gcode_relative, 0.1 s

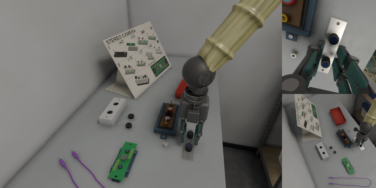R 683 -33 41, 0 0 -100, -99 -17 0, 28. Camera 609 433 498, 40 -74 -54, -89 -45 -5

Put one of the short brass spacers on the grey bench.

G91 G1 X6.6 Y-7.6 Z14.9
